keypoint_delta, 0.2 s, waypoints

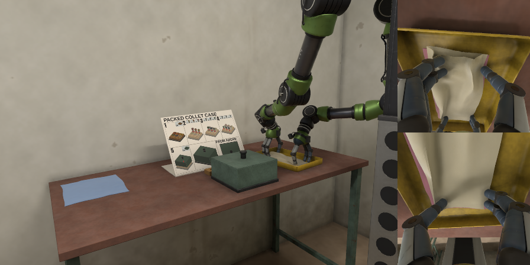R 487 450 1388, -1 100 -1, 84 1 55, 69, tips 0 -40 145, 12 45 146, -12 46 146. L 389 450 1553, -2 100 -1, 86 2 51, 64, tips 0 41 146, 12 -42 146, -12 -39 147. Base. Camera 474, -1 20 98, 100 4 0

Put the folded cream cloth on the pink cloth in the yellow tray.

R496501498487499492512499508t500489500i500507500m500505500 L497501497510500506489499494t500507500i500491499m500494500 B500500500
